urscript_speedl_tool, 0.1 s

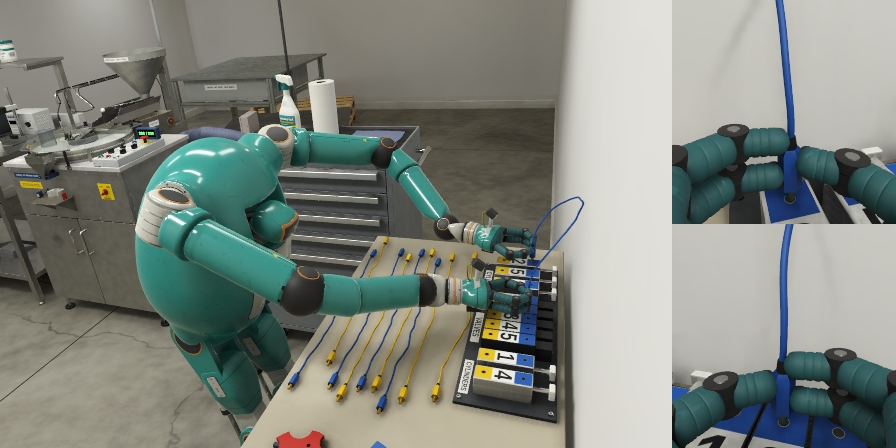R 358 653 945, 99 6 -13, -13 -6 -99, 5, tips 0 -12 130, 12 8 131, -12 10 131. L 433 651 1139, 82 6 -57, -58 5 -82, 4, tips 0 15 130, 12 -5 131, -12 -7 132. Base. Camera 737, -4 43 90, 100 10 0

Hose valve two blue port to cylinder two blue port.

speedl(in_tool([-0.014, 0.000, 0.010, 0.00, 0.00, 0.00]), a=5) # right
rq_move(255) # right
set_thumb([0.000, 0.000, 0.000]) # right
set_index([0.000, 0.000, 0.000]) # right
set_middle([0.000, 0.000, 0.000]) # right
speedl(in_tool([-0.018, 0.005, 0.007, 0.00, 0.00, 0.00]), a=5) # left
rq_move(255) # left
set_thumb([0.000, 0.000, 0.000]) # left
set_index([0.000, 0.000, 0.000]) # left
set_middle([0.000, 0.000, 0.000]) # left
set_base([0.000, 0.000, 0.00])
